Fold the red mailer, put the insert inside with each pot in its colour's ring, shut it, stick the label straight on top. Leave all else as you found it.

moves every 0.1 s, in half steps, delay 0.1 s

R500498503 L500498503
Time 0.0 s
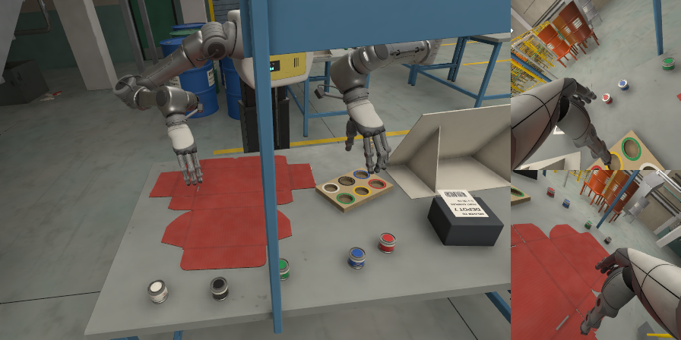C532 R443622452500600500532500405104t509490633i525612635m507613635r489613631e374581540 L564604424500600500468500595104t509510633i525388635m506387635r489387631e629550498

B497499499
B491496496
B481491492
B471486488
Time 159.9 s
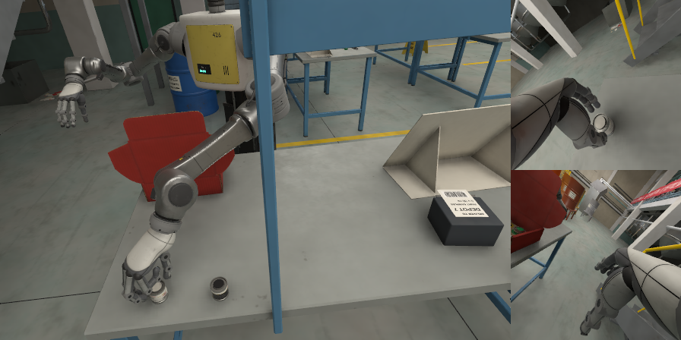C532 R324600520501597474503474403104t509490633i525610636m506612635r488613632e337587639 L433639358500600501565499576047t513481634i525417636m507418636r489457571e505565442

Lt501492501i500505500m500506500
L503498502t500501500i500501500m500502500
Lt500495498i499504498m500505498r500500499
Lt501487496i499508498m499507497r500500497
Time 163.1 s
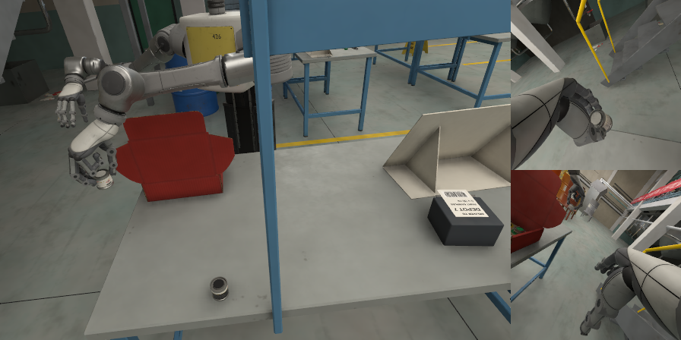C532 R324600520501597474503474403104t509490633i525610636m506612635r488613632e337588639 L398590407495599510578498563033t514474634i526426635m507426636r489453560e509539438

L455458588505502504500t500483496
L460462592505500504500t500483496e470480503
L467466595506500502500t500482496
L476470599504500501500t500482496
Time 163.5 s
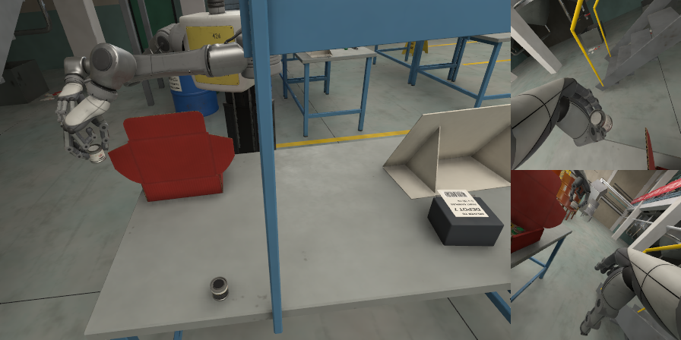C532 R324600520501597474503474403104t509490633i525610636m506612635r488613632e337588638 L388582426493599513578497563033t514475634i526426635m507426636r489453560e503535439

L487480605504498501500t500482495
L502488606503496502500t500482495
L517498605504496501500t500482495
L534512599504496501500t500482496e506504499
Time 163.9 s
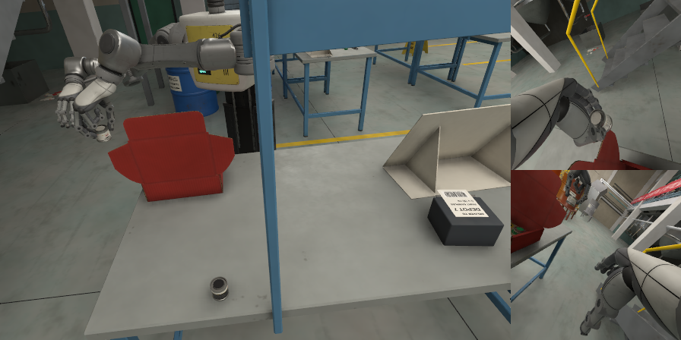C532 R324600520501597474503474403104t509490633i525610636m506612635r488613632e337587639 L386579448492599515576497565033t514474634i526426635m507426636r489453560e499534439

L547524592504496501500t500482496
L557536584504496501500t500482496
L563548573506494502500t500482496
L564560565504494501500t500482495
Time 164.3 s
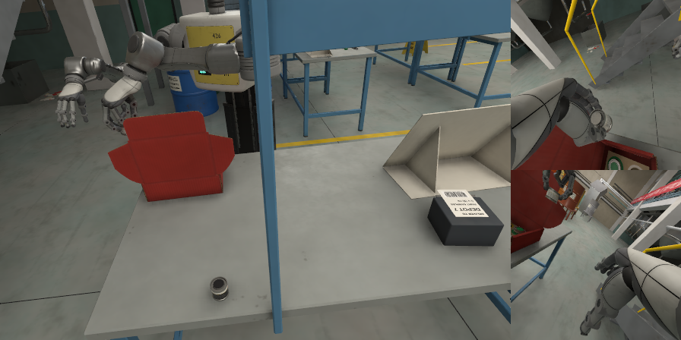C532 R324600520501597474503474403104t509490633i525610636m506612635r488613632e337588638 L396585467490598517574496567033t514475634i526426635m507426636r489453560e502537439

L565570557504492501500t500482495
L560580547504492501500t500482495
L551590535504490501500t500482496e526578509
L538596526503490500500t499482496e522578511
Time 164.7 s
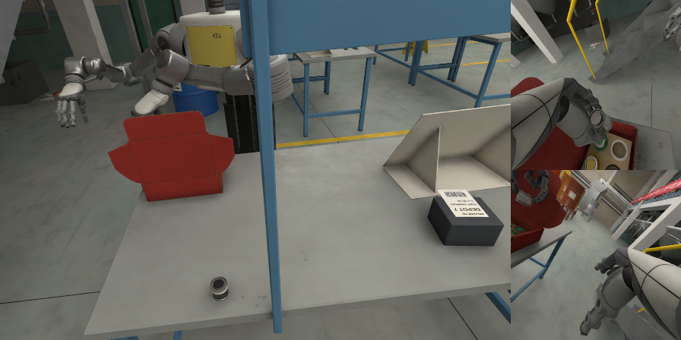C532 R324600520501597474503474403104t509490633i525610636m506612635r488613632e337588638 L408600478487597519570496571033t514474634i526426635m507426636r489453560e508550439

L525596516503492500500t499482496e515578516
L514580511t499482496e511564516
L506540505500498500500t499482495
L504508501t499482495
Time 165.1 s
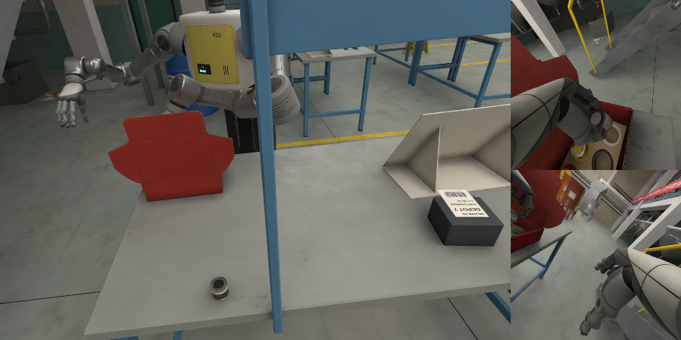C532 R324600520501597474503474403104t509490633i525610636m506612635r488613632e337587638 L412618481486597520566494575033t514475634i526426635m507426636r489453560e512566442

Lt499482495
Lt499482496
Lt499482496
Lt499482496
L503500500t499482495
Lt499482495
L503498500t499482495
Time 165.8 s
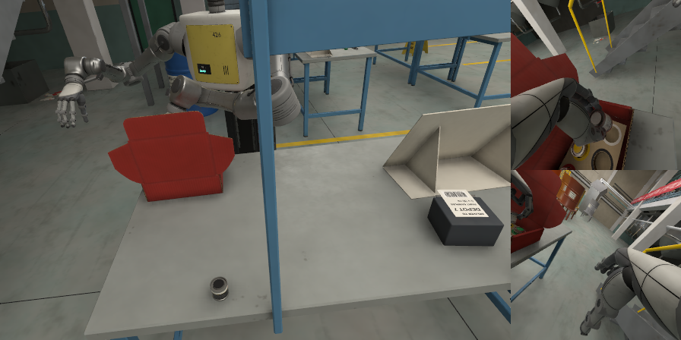C532 R324600520501597474503474403104t509490633i525610636m506612635r488613632e337587638 L413619481486597519566495575033t514475634i526426635m507426636r489453560e512567442

Lt499482496
Lt499482496
L503502502t499482496
L504522505t499482495
L501546508t499482495
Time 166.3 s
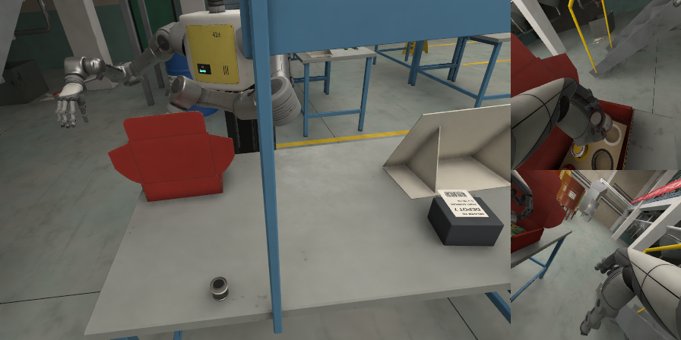C532 R324600520501597474503474403104t509490633i525610636m506612635r488613632e337587638 L413619481486597519566494575033t514475634i526426635m507426636r489453560e513567442

L500558507t499482495
L501560506t499482496e502540514
L503554502t499482496e503532512
L502542501t499482496e503524510
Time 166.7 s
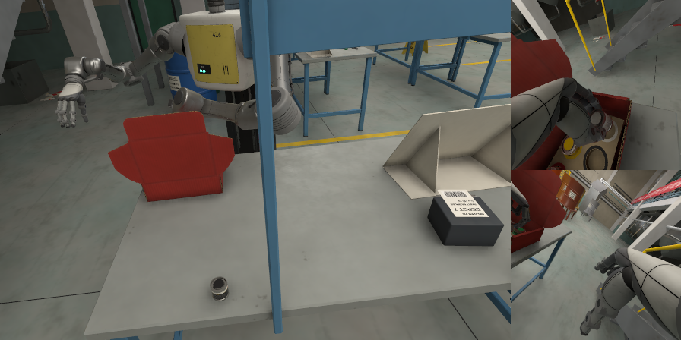C532 R324600520501597474503474403104t509490633i525610636m506612635r488613632e337587638 L412630482486597520566494575033t514474634i526426635m507426636r489453560e513576445

L504524498t499482495
L508510493t499482495
L507506498492500494500t499482495
L502508504482500487500t499482496
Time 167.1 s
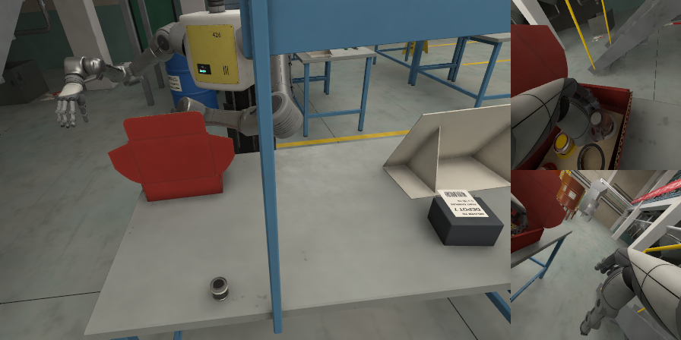C532 R324600520501597474503474403104t509490633i525610636m506612635r488613632e337587638 L413637481486597519566494575033t514474634i526426635m507426636r489453560e514579446

L496512509478500486500t499482496
L493512510479500487500t499482496
L492510501487500491500t499482495
L490502490t499482495
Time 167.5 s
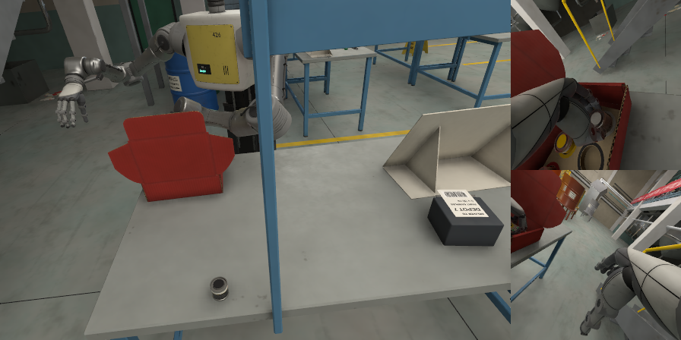C532 R324600520501597474503474403104t509490633i525610636m506612635r488613632e337587638 L412639482495600506566499575033t514475634i526426635m507426636r489453560e505580447

L493498490t499482495
Lt499482495
Lt499482495
Lt499482495
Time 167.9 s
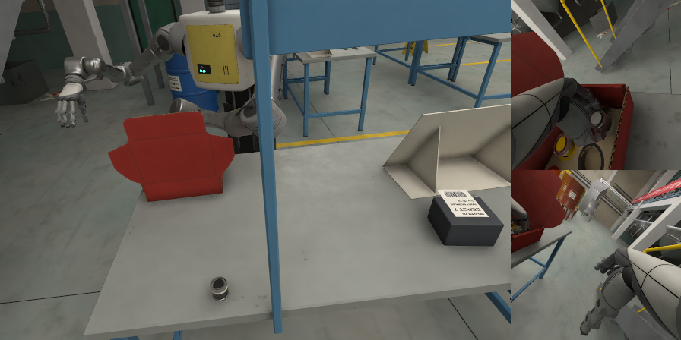C532 R324600520501597474503474403104t509490633i525610636m506612635r488613632e337587638 L411640480497600504566499576033t514475634i526426635m507426635r489453560e502580447

Lt499482496
Lt499482496
Lt499490498i499505499m500505498
Lt500499500i500501500m500501500
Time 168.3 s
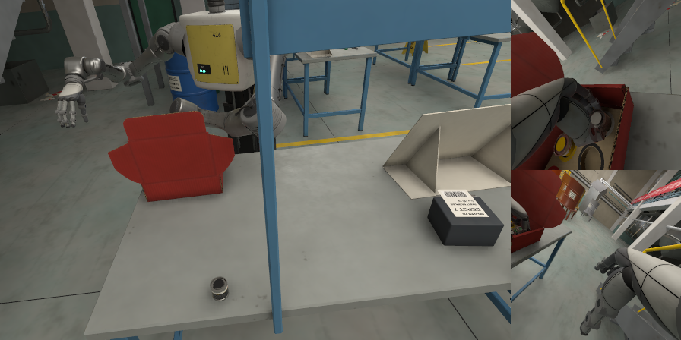C532 R324600520501597474503474403104t509490633i525610636m506612635r488613632e337587638 L411640480497600504566499575033t514475634i526426635m507426635r489453560e502580447

L502496501t500501500i500499500m500499500
L502494501i500499500m500499500
L507476498i500499500m500499500e500482493
L516440495t500500499i500499500m500499500e506458482
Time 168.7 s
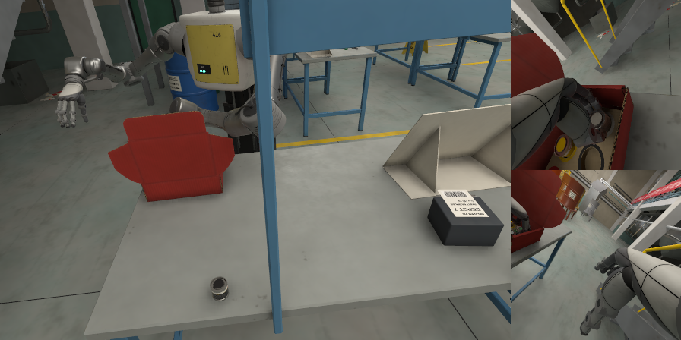C532 R324600520501597474503474403104t509490633i525610636m506612635r488613632e337587638 L410639480497600504566499575036t514477634i526425635m507424636r489453560e502579447

L522408494t499504500i500495500m500496500e509442477
L519394494t499508500i500491500m500491500r500502505e505430476
L513390492t498510501i500489500m500488500e501426478
L507388490t499507500i500492500r500501506e497420480
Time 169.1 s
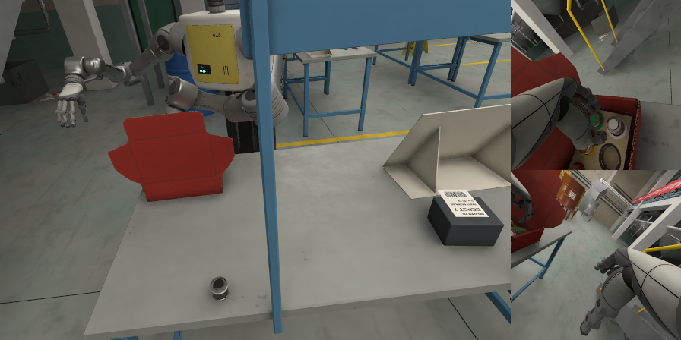C532 R324600520501597474503474403104t509490633i525610636m506612635r488613632e337587638 L414620479496600504566500575048t513482634i526418635m507418636r489455563e504569443

L503390490i500495500r500501506e495418484
L504388488500498497500t500501500r500501505e495416486
L505390484e503416490
L507390478r500501502e510414493
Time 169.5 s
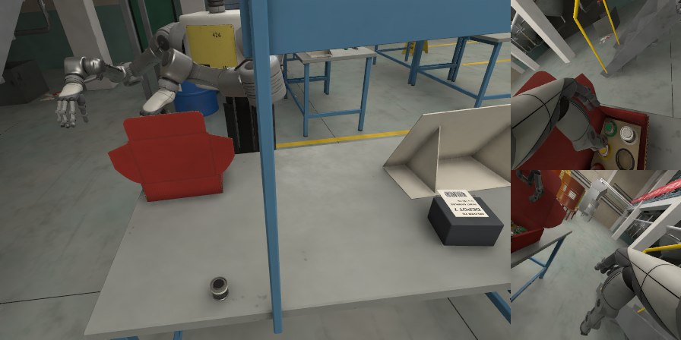C532 R324600520501597474503474403104t509490633i525610636m506612635r488613632e337587638 L414597476497600504565499576060t512487634i526411635m507411636r489456570e504552439

Re498500496 L507394470498500499500e521416495
L507398460e528422499
L509404447
L513416435
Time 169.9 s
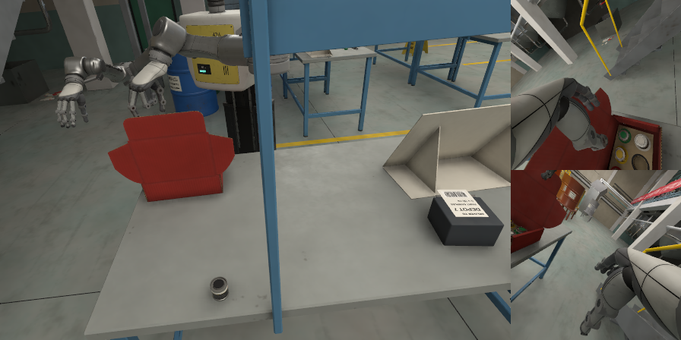C532 R324600520501597474503474403104t509490633i525610636m506612635r488613632e337587638 L415575469498600503565499576060t512487634i526411635m507411636r489457571e508534439

L517430420
L520452408
L524476401
L526500397497500500500
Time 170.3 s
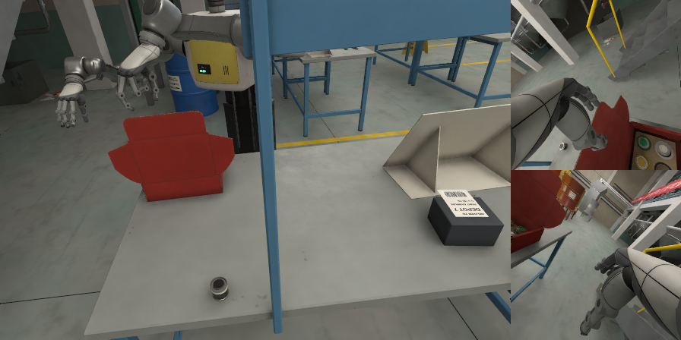C532 R324600520501597474503474403104t509490633i525610636m506612635r488613632e337587638 L418563451498600503565499576060t512487634i526411635m507411636r489457571e519526439

L529518400
L532532402
L536542407e538524506
L538550411498498499500
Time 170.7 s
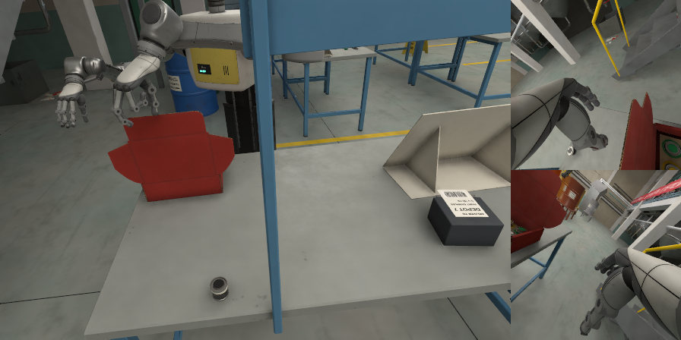C532 R324600520501597474503474403104t509490633i525610636m506612635r488613632e337587639 L424567429498600503565499576060t512487634i526411635m507411636r489457571e529530440

L538556414
L539562420497500500500
L541566424
L545568426
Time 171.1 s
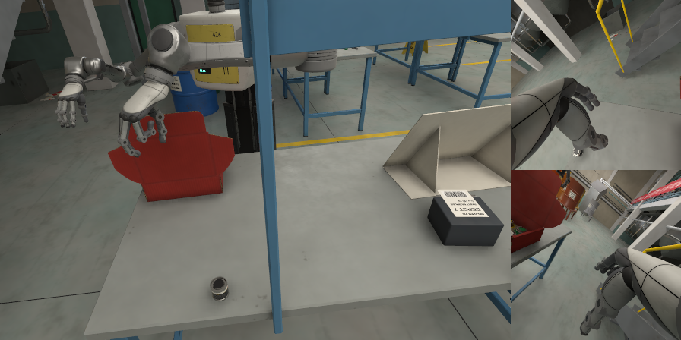C532 R324600520501597474503474403104t509490633i525610636m506612635r488613632e337587639 L431579411499600502565499576060t512487634i526411635m507411636r489457571e537535441

L547570430
L549572434
L551574438e520530507
L552576439497500500500e515530506
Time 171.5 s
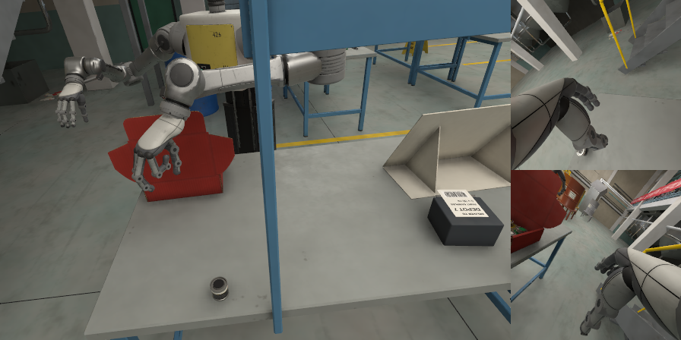C532 R324600520501597474503474403104t509490633i525610636m506612635r488613632e337587639 L441594396499600502565499576060t512487634i526411635m507411636r489457571e542543443

L554574443e517530507
L556576447
L558576448498498499500
L558574448
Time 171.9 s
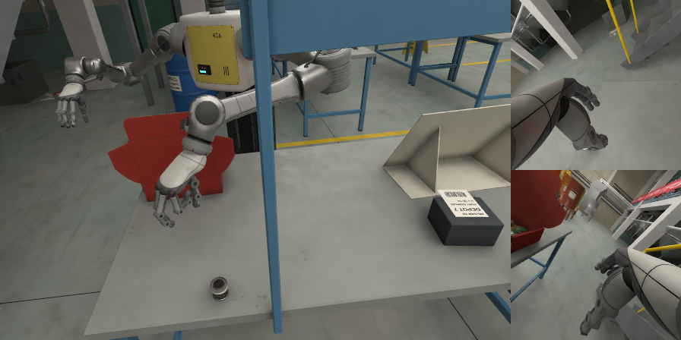C532 R324600520501597474503474403104t509490633i525610636m506612635r488613632e337587639 L452610383499600501565500576060t512487634i526411635m507411636r489457571e547548445

L558574445498500499500
L554572440
L550562432497500500500
L547550423
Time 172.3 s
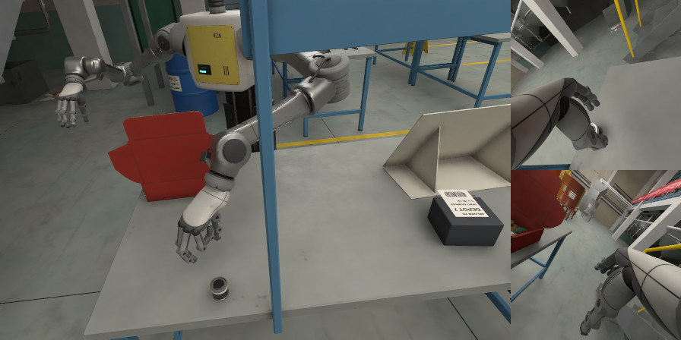C532 R324600520501597474503474403104t509490633i525610636m506612635r488613632e337587639 L464626370500600501565499576060t512487634i526411635m507411636r489457571e547555446

L538532431
L519512464
L503500492
hold
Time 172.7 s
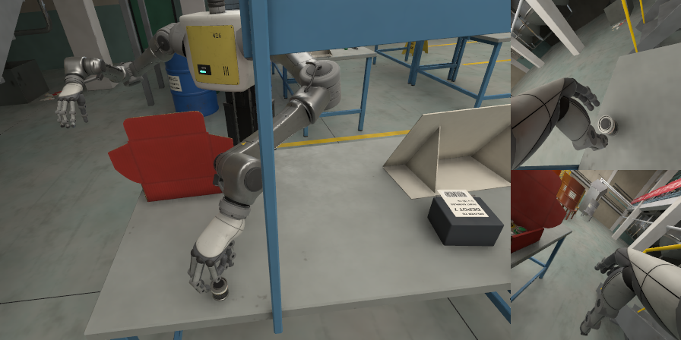C532 R324600520501597474503474403104t509490633i525610636m506612635r488613632e337587639 L470632359500600501565500576060t512487634i526411635m507411636r489457571e541559444

hold
hold
hold
L499500502
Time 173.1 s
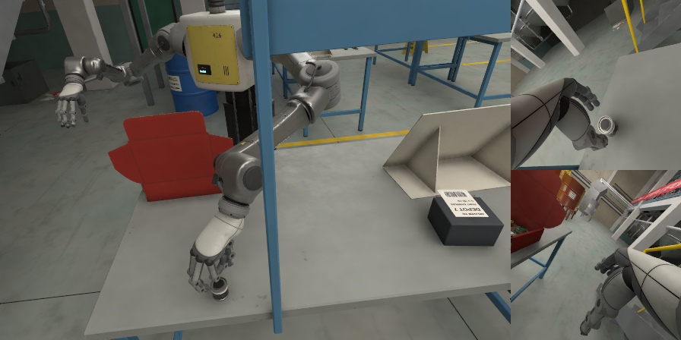C532 R324600520501597474503474403104t509490633i525610636m506612635r488613632e337587639 L470632359500600500565500576060t512487634i526411635m507411636r489457571e541559444

hold
hold
hold
L500524500t501497500i500503500m500504500e482510497
L500548497t501493500i500507500m500507500
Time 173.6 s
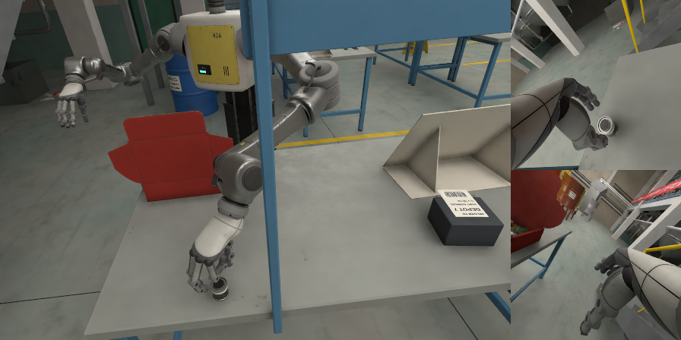C532 R324600520501597474503474403104t509490633i525610636m506612635r488613632e337587639 L469632359500600500565500576060t512487634i526411635m507411636r489457571e540559444

L500552497t502491500i500510500m500510500
L500538500t502489500i500511500m500511500
L502520501t502490500i500511500m500506500
Lt501492500i500505500m500506500
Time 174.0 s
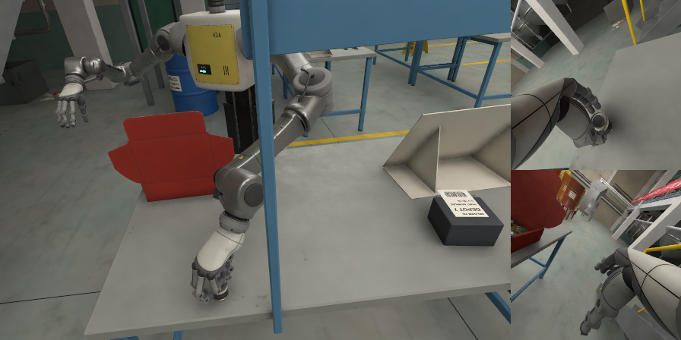C532 R324600520501597474503474403104t509490633i525610636m506612635r488613632e337587639 L469641358500600501565500576041t514478634i526421635m507422636r489457571e536564444

Lt500501500i499500500m500502499
Lt500495498i499503499m499506498r500499499
Lt501487497i499507498m499508497r500500497
Lt501482496i499508498m499509497r500500497
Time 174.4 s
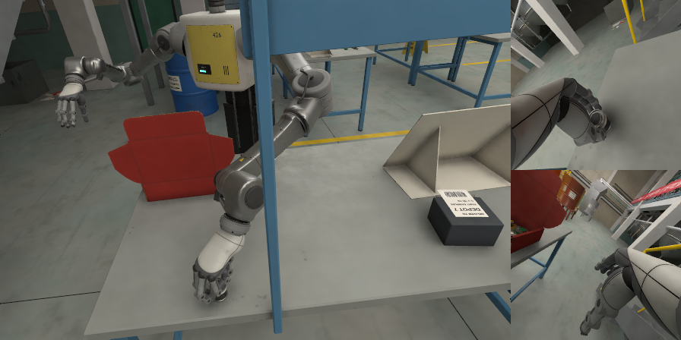C532 R324600520501597474503474403104t509490633i525610636m506612635r488613632e337587639 L469642358500600500565500576035t514476634i525425635m507425636r489457571e536565444

Lt501482496r500500497
Lt501482496i499509498m500510497r500500497
Lt501482496r500500497
Lt501482496r500500497
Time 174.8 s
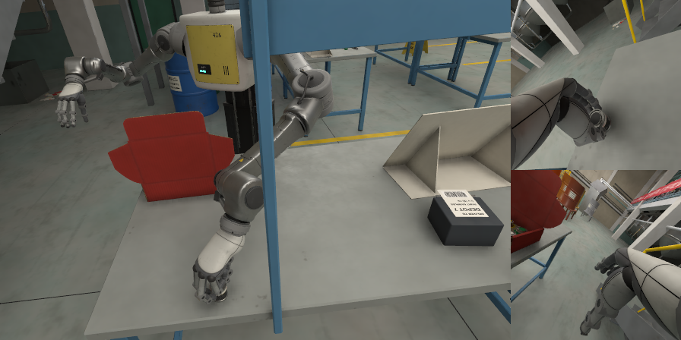C532 R324600520501597474503474403104t509490633i525610636m506612635r488613632e337587639 L469643358500600500565500576033t514475634i525426635m506425635r489457567e536565444

L500496503t501482495r500499497
L502496504t501482495r500499497
Lt501482495r500499497
Lt500482496
